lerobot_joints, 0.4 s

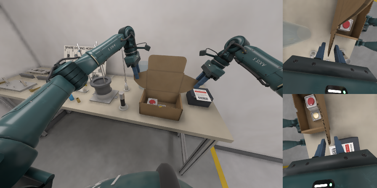R joints 89 29 -67 56 -81 96 -60, 601 -172 162, 0 43 -90, 100 -1 0, 28. L joints 92 20 -65 51 -93 103 -58, 606 149 178, 1 -24 -97, -100 1 -1, 29. Torso joints 244. Base. Head 13 37. Camera 114 19 426, 78 17 -60, 22 -98 0
{"right_j1.pos": 88.9, "right_j2.pos": 28.8, "right_j3.pos": -66.7, "right_j4.pos": 55.6, "right_j5.pos": -81.2, "right_j6.pos": 96.2, "right_j7.pos": -60.3, "right_grip.pos": 26, "left_j1.pos": 92.0, "left_j2.pos": 19.9, "left_j3.pos": -65.0, "left_j4.pos": 51.3, "left_j5.pos": -93.3, "left_j6.pos": 103.4, "left_j7.pos": -58.0, "left_grip.pos": 27, "t1.pos": 243.8, "forward.pos": 0.0, "left.pos": 0.0, "turn_left.pos": 0.0, "pan.pos": 12.5, "tilt.pos": 37.2}

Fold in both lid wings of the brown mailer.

{"right_j1.pos": 88.9, "right_j2.pos": 28.8, "right_j3.pos": -66.7, "right_j4.pos": 55.6, "right_j5.pos": -81.2, "right_j6.pos": 96.2, "right_j7.pos": -60.3, "right_grip.pos": 20, "left_j1.pos": 92.0, "left_j2.pos": 19.9, "left_j3.pos": -65.0, "left_j4.pos": 51.3, "left_j5.pos": -93.3, "left_j6.pos": 103.4, "left_j7.pos": -58.0, "left_grip.pos": 21, "t1.pos": 243.8, "forward.pos": 0.2, "left.pos": -0.1, "turn_left.pos": 0.0, "pan.pos": 12.4, "tilt.pos": 37.2}
